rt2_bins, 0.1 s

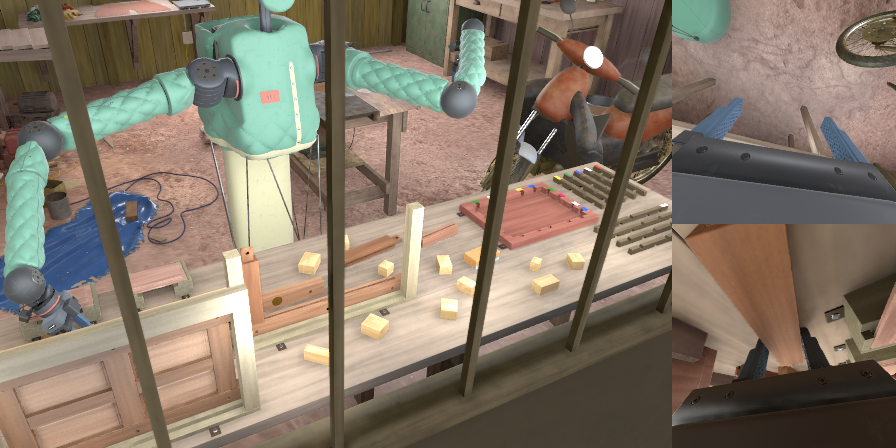R 659 -811 22, 17 47 -87, -94 34 0, 43. L 247 766 284, 0 0 -100, 0 100 0, 110. Base. Camera 1906 -812 1038, -73 43 -54, 51 86 0

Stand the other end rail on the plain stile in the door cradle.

0 128 128 136 128 128 128 177 128 128 128 128 128 128 0 128 128 128
